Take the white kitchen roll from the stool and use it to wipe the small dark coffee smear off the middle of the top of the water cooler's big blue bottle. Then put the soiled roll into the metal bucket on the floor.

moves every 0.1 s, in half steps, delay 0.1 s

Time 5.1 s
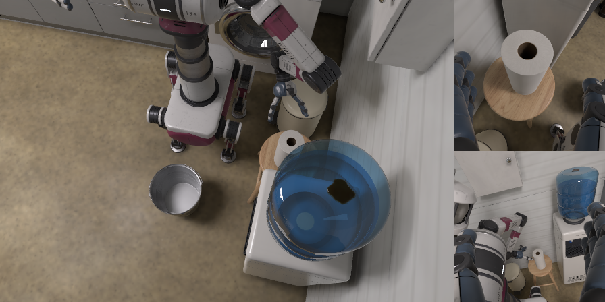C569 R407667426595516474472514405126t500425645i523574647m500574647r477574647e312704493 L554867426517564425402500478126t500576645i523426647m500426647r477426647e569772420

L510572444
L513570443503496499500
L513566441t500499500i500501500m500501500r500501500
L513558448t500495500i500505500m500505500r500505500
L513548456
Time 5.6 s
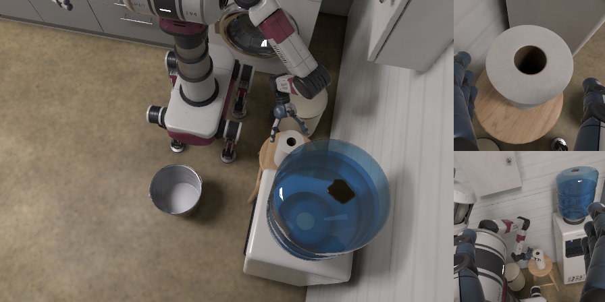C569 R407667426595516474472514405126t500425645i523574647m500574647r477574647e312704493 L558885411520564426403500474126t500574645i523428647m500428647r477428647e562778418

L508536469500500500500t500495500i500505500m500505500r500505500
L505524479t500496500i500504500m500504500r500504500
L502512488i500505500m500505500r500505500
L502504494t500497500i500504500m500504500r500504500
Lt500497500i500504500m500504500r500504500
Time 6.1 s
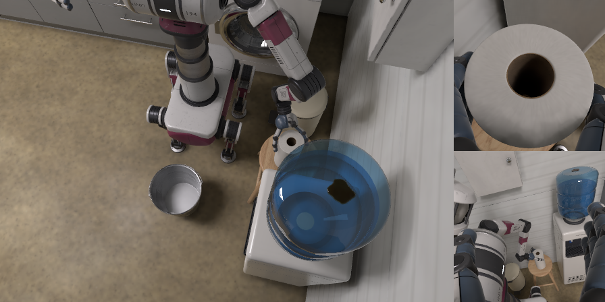C569 R407667426595516474472514405126t500425645i523574647m500574647r477574647e312704493 L559891406520564426403500474114t500568645i523436647m500436647r477436647e559781418

Lt500497500i500504500m500504500r500504500
Lt500497500i500504500m500504500r500504500
Lt500497500i500504500m500499500r500504500
Lt500501500i500504500r500504500
Li500504500r500499500
Li500504500
Li500504500
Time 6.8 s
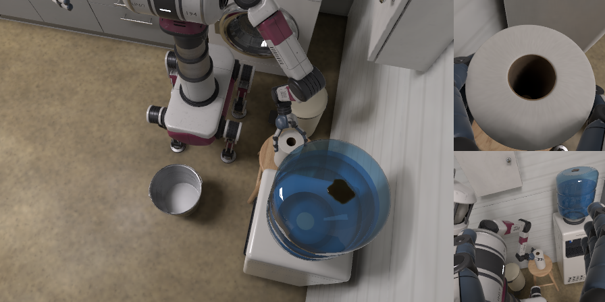C569 R407667426595516474472514405126t500425645i523574647m500574647r477574647e312704493 L559891406520564426403500474113t500567645i523444647m500436647r477439647e559781418

Lt500491501i500502500m500503500r500504500
Lt500479502i500507501m500509502r500510501
Lt500469501i500513501m500515502r500516501
Lt500471500i500516501m500515502r500516501
Lt500472500i500518501m500516502r500518501
Li500518500m500516501r500519501
Lt500474499i500518500m500516501
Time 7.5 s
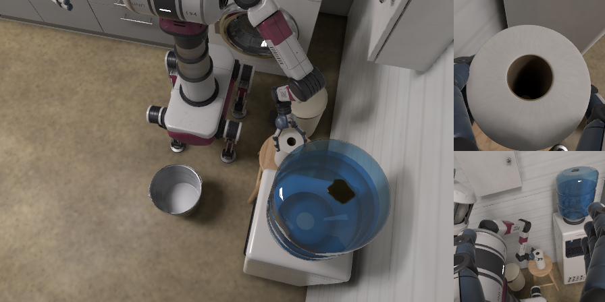C569 R407667426595516474472514405126t500425645i523574647m500574647r477574647e312704493 L559891406520564426403500474096t500556646i523448647m500442648r477444647e559781418

Lm500515500r500518500
R500494500e503488505 L500494500
R500480500e506466515 L500480500e495480496
R501464503e506446519 L500464500e492464493
R499452502e508436520 L499452502e494454494
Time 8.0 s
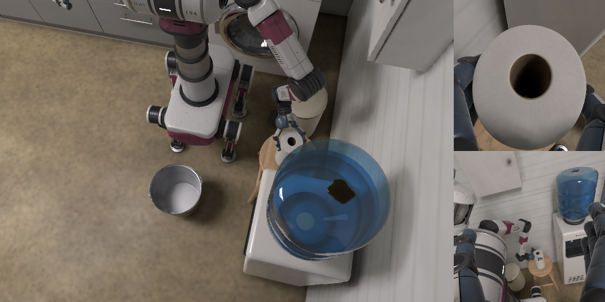C569 R407664426595516474472514405126t500425645i523574647m500574647r477574647e313698495 L559888406520564426403500474089t500553646i523451647m500446647r477448647e559777417

R498450499e509434518 L499448502e498450493
R501456498e509438518 L500454500e497454495
R501466498e505448516 L500466500e492464497
R500482500e504466514 L500482500e491482501
Re503484509
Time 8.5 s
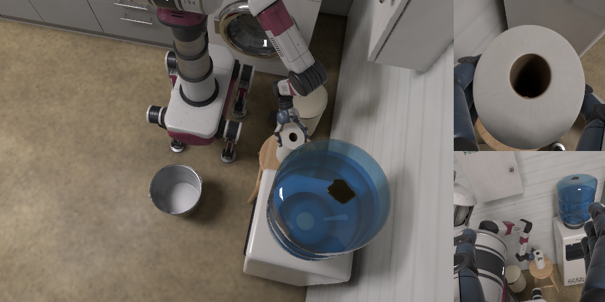C569 R407653426595516474472514405126t500425645i523574647m500574647r477574647e315683500 L559877406520564426403500474088t500552646i523451647m500446647r477448647e557767417

hold
hold
hold
L489480494500492500500
L475456485501482498500
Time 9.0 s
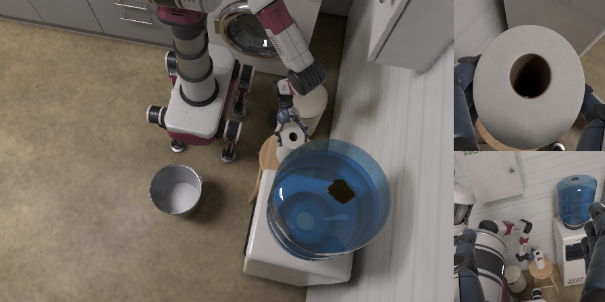C569 R407653426595516474472514405126t500425645i523574647m500574647r477574647e315683500 L559876406520564426404500473088t500552646i523451647m500446647r477448647e558766416

L462430475499472497500
L452412467497466497500
L451400464497464497500
L452398467497466497500
L454398468497466497500
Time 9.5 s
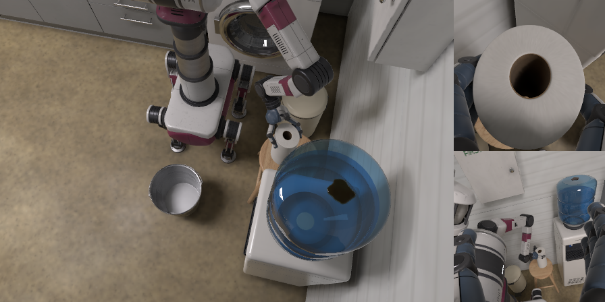C569 R407653426595516474472514405126t500425645i523574647m500574647r477574647e315683500 L549855399541563434415502448088t500552646i523451647m500446647r477448647e560752408

L456396468497466497500
L458394469497468497500
L459394471497470497500
L463394473497470497500
L465392473497472497500e487452477
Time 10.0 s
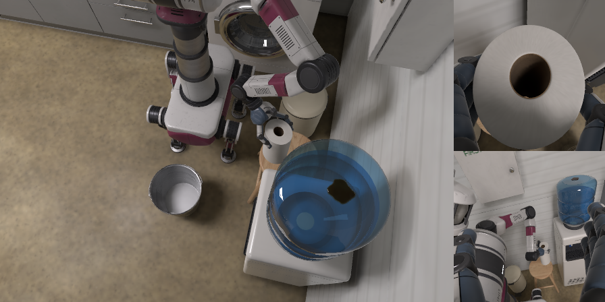C569 R407653426595516474472514405126t500425645i523574647m500574647r477574647e315683500 L538830392558561447431502428088t500552646i523451647m500447647r477448647e561741403

L468390477499474497500e470430465
L470390477499476497500e461412459
L472388478499476497500e455402464
L473388478499478497500e458394473
L475388479499480497500e455384483
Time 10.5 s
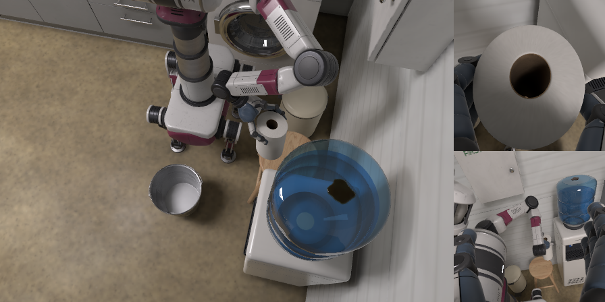C569 R407653426595516474472514405126t500425645i523574647m500574647r477574647e315683500 L530798386571560462451503413088t500552646i523451647m500447647r477448647e552716394

L477386480501482498500e455374495
L481384481501482498500e459370509
L483384482501484498500e463368523
L487386483500488500500e464372539
L487384483500490500500e466372552
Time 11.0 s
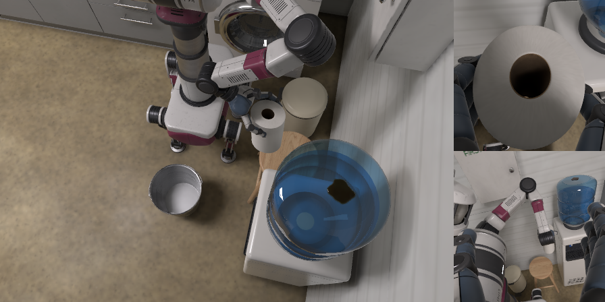C569 R407653426595516474472514405126t500425645i523574647m500574647r477574647e315683500 L525768381576559473464504407088t500552646i523451647m500447647r477448647e543682398

L488384485500492500500e466376564
L492384485500494500500e466384575
L494384485502496501500e482406578
L497382484e506436570
L501384484502502501500e522458560
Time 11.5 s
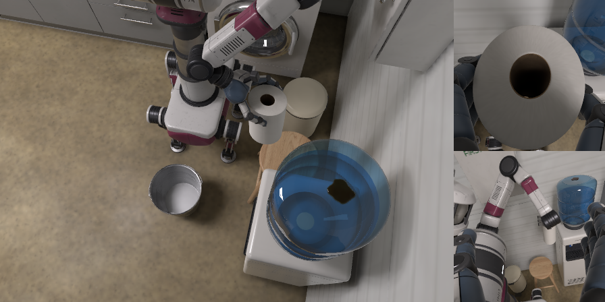C569 R407653426595516474472514405126t500425645i523574647m500574647r477574647e315683500 L522738378576561478469505405088t500552646i523451647m500447647r477448647e539655417

L503386484501504503500
L506386483501506503500
L506386481502508501500
L509386480502512501500
L511388479501514503500
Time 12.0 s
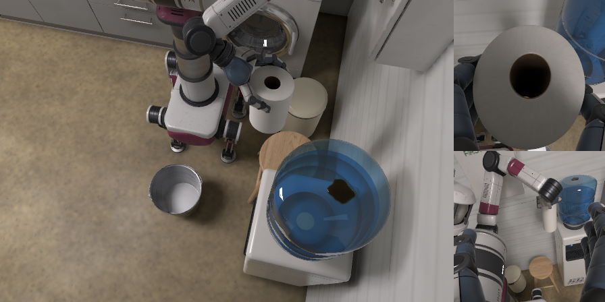C569 R407653426595516474472514405126t500425645i523574647m500574647r477574647e315683500 L524707373574563475463506407088t500552646i523451647m500447647r477448647e545648431

L516388476501518503500
L518390470501520503500
L520392467501524504500
L523394461501526504500
L528398455501528504500
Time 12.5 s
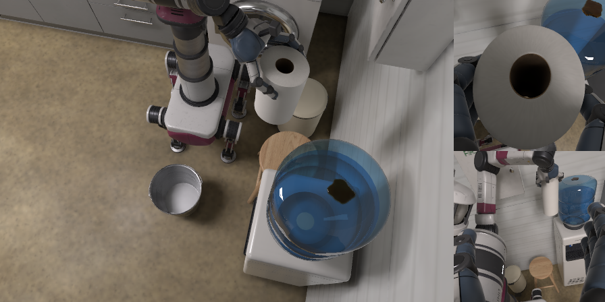C569 R407653426595516474472514405126t500425645i523574647m500574647r477574647e315683500 L528678365565567464447506416088t500552646i523451647m500447647r477448647e550647439

L530402447501532503500e513512492
L534412436499534502500e512516483
L537424426499534504500
L539438416497534503500
L539452408493532502500
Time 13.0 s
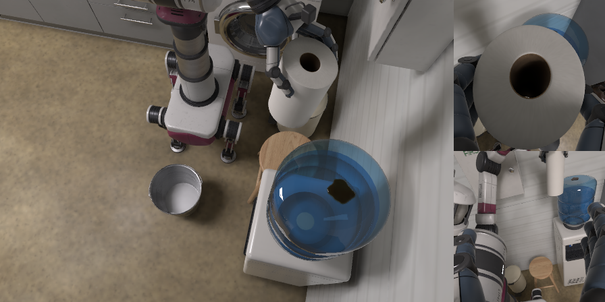C569 R407653426595516474472514405126t500425645i523574647m500574647r477574647e315683500 L537655348549570448424504435088t500552646i523452647m500447647r477448647e551650434

L543472398492528499500
L541492396490522499500
L537508409490514499500
L529516427491506497500
L520518448492502497500
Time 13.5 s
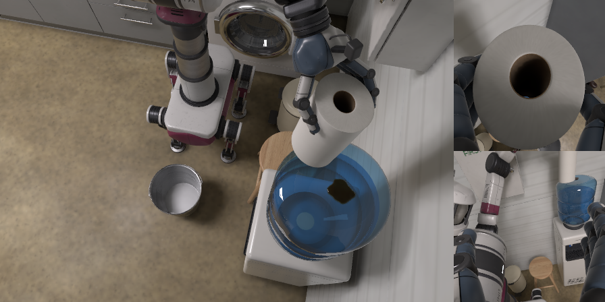C569 R407653426595516474472514405126t500425645i523574647m500574647r477574647e315683500 L548651323537567436413500450088t500552646i523452647m500447647r477448647e548655423

L512516464494500498500
L504510480
hold
L497500501498500499500
hold
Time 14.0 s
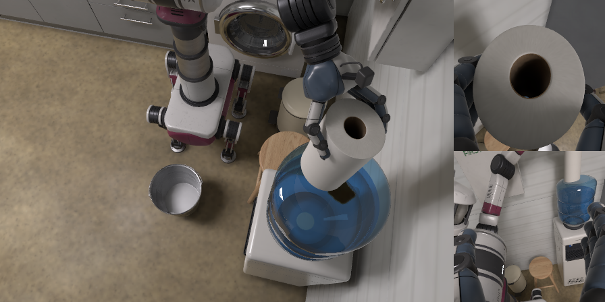C569 R407653426595516474472514405126t500425645i523574647m500574647r477574647e315683500 L550653317538565434413500450088t500552646i523451647m500447647r477448647e547656421

hold
L503502499
L516512495
L534522492
L554524489
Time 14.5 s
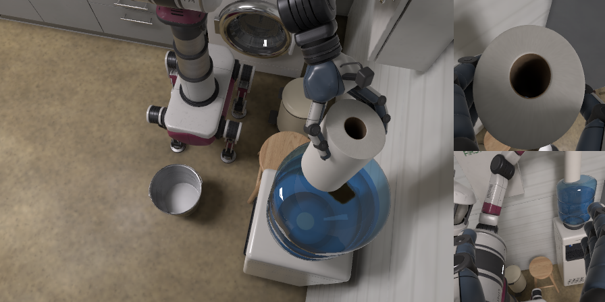C569 R407653426595516474472514405126t500425645i523574647m500574647r477574647e315683500 L552655316538565434413500450088t500552646i523452647m500447647r477448647e550658421

L565520484
L556512479
L538508475
L516508465
L496506456501500498500
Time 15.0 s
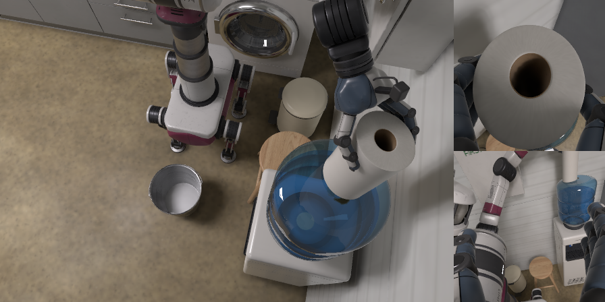C569 R407653427595516474472514405126t500425645i523574647m500574647r477574647e315683500 L564658312537564433413499451088t500552646i523452647m500447647r477448647e549661417

L471508454
L452506461
L438504477
L435502493
L446502509
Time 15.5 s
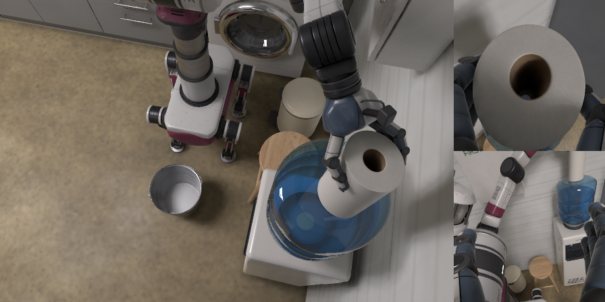C569 R407653426595516474472514405126t500425645i523574647m500574647r477574647e315683500 L554658303538564434413501451088t500552646i523452647m500447647r477448647e538661410

L461502523
L485502533
L508502539
L533502539
L552504532
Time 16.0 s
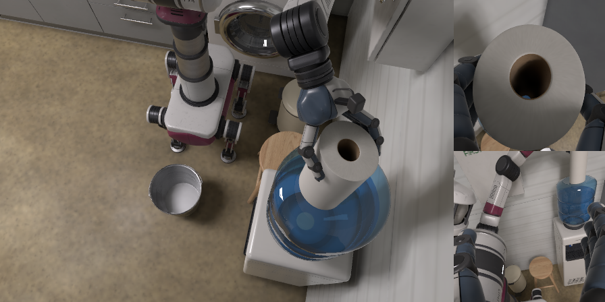C569 R407653426595516474472514405126t500425645i523574647m500574647r477574647e315683500 L549658311538564433413500451088t500552646i523452647m500447647r477448647e547659418

L561504518
L562504504
L555504487
L541504474
L517506463
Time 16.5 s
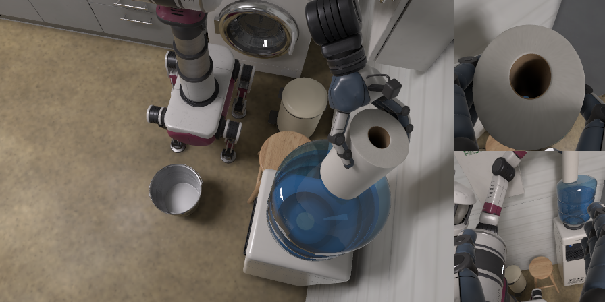C569 R407653427595516474472514405126t500425645i523574647m500574647r477574647e315683500 L563658313537564433413499451088t500552646i523452647m500447647r477448647e552661419

L496506456
L471506454
L453506459
L439502475
L435502493
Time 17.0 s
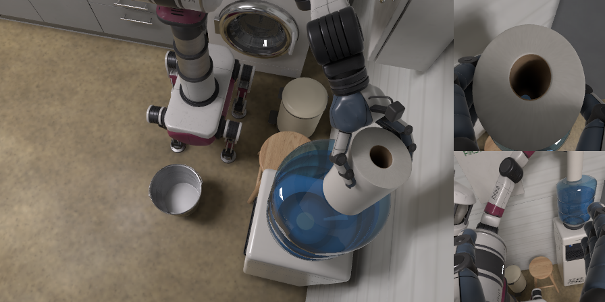C569 R407653426595516474472514405126t500425645i523574647m500574647r477574647e315683500 L558658304538564434413500451088t500552646i523452647m500447647r477448647e539662410

L444502509
L459502522
L475502544
L485502564
L494502576
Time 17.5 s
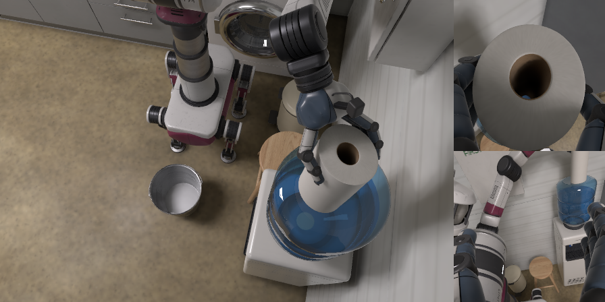C569 R407653426595516474472514405126t500425645i523574647m500574647r477574647e315683500 L547658310538564433413500451088t500552646i523452647m500447647r477448647e546658419

L500502574
L504502558
L503502541
L501502522
L501502509
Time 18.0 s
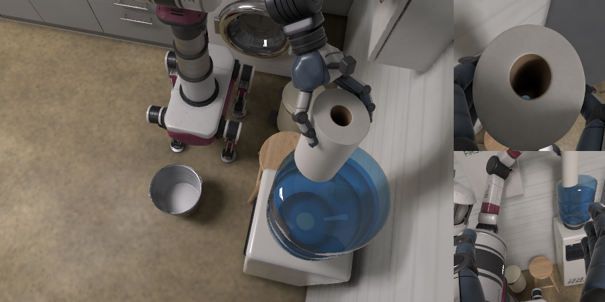C569 R407653426595516474472514405126t500425645i523574647m500574647r477574647e315683500 L547658326538564433413500451088t500552646i523452647m500447647r477448647e557657428

hold
hold
L483492507
L461480516501500503500
L430470527
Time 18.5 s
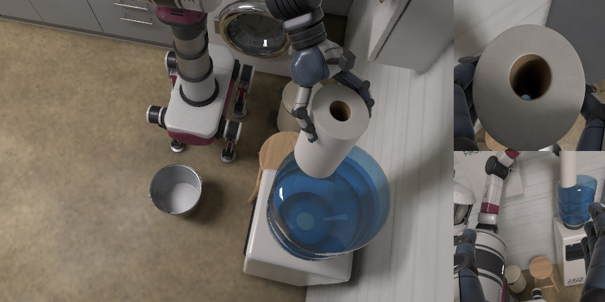C569 R407653426595516474472514405126t500425645i523574647m500574647r477574647e315683500 L546658327538564433413500451088t500552646i523452647m500447647r477448647e556657429

L406468534501502503500
L394482534499504502500
L392504527499506502500
L396528520500510500500
L400546515502512501500
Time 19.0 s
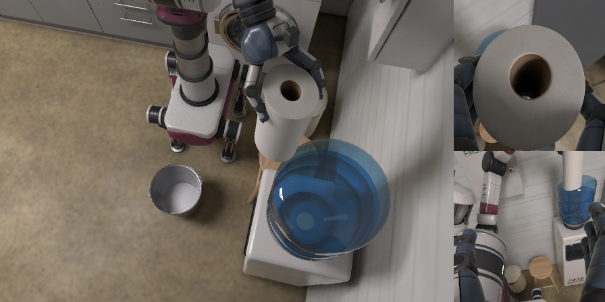C569 R407653426595516474472514405126t500425645i523574647m500574647r477574647e315683500 L522654335535565432412498453088t500552646i523452647m500447647r477448647e547650430

L407560513502512501500
L411568512500512500500
L418576512500512500500
L422580512500514500500
L427582511500514500500
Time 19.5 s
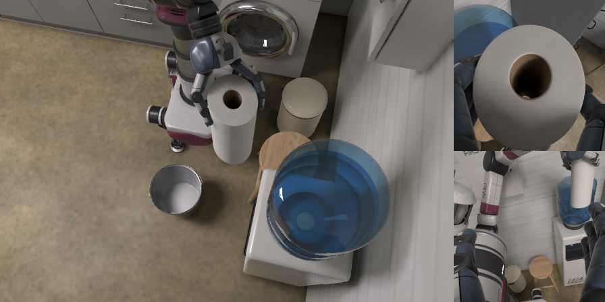C569 R407653426595516474472514405126t500425645i523574647m500574647r477574647e315683500 L495672339528564429407499463088t500552646i523452647m500447647r477448647e541650426

L429586512500514500500
L430588514502514501500
L432588515502514501500
L434588516500514500500
L435590516500514500500
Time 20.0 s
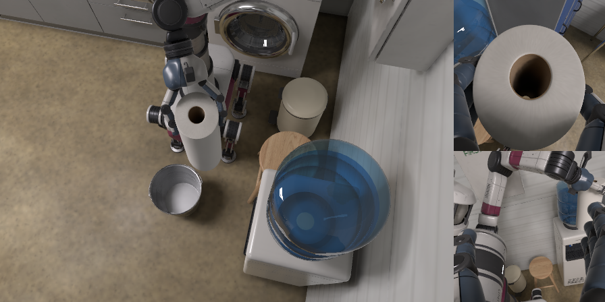C569 R407653426595516474472514405126t500425645i523574647m500574647r477574647e315683500 L476695342519564426403499475088t500552646i523452647m500447647r477448647e535651420

L437592517501514498500
L439592518501514498500
L441592520500514500500
L440592522502514501500
L442594523502514501500e452528461
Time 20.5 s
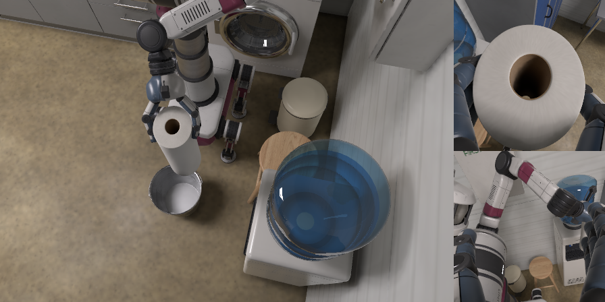C569 R407653426595516474472514405126t500425645i523574647m500574647r477574647e315683500 L461717346511563424401500486088t500552646i523452647m500447647r477448647e526654414

L442594521500514500500
L444594521500514500500
L446596522502514501500
L446596524502516501500
L448596523500516500500
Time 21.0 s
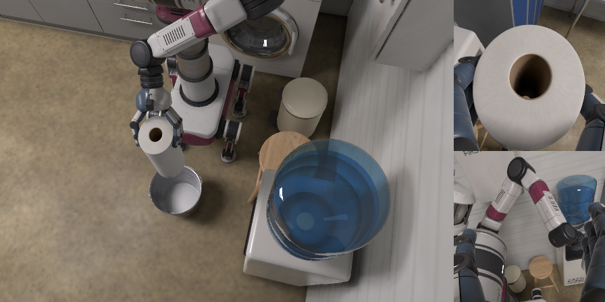C569 R407653426595516474472514405126t500425645i523574647m500574647r477574647e315683500 L444745352501564423400501500088t500552646i523452647m500447647r477448647e508665402

L450596523500514500500
L452598524503514499500
L453600522502516501500
L455600521502516501500
L460602518502514501500
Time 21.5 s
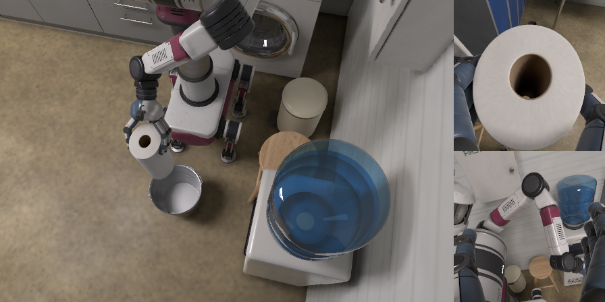C569 R407653426595516474472514405126t500425645i523574647m500574647r477574647e315683500 L430772358490565425401501513088t500552646i523452647m500447647r477448647e492681395

L463600517502514501500
L472586514502514501500
L480566508502512501500
L491538503
hold
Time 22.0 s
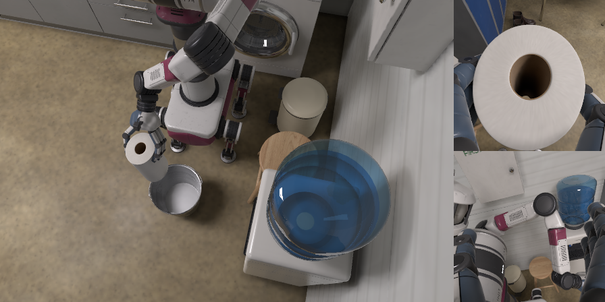C569 R407653426595516474472514405126t500425645i523574647m500574647r477574647e315683500 L422794361482566427403500524088t500552646i523452647m500447647r477448647e484697392

hold
hold
hold
hold
R500504500 L500502500
